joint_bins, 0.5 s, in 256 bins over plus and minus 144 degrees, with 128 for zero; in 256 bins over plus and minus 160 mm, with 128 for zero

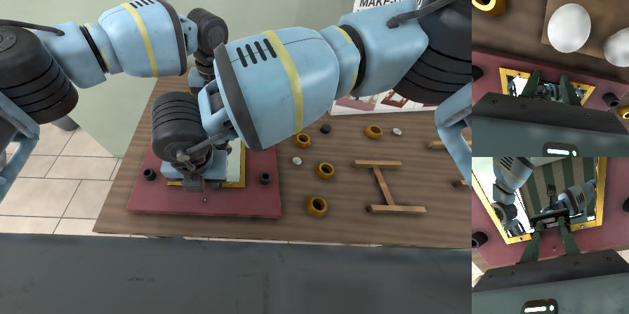R joints 135 -2 -105 106 -83 72 105, 363 80 840, 4 0 -100, 0 -100 0, 40. L joints 124 13 -100 65 98 -85 51, 608 80 839, -6 0 -100, 0 -100 0, 40. Torso joints 341. Base. Camera 204 2 1227, 52 2 -85, 4 -100 0

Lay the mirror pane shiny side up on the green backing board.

129 129 129 129 129 129 128 100 129 128 129 128 128 127 128 93 128 128 128 128
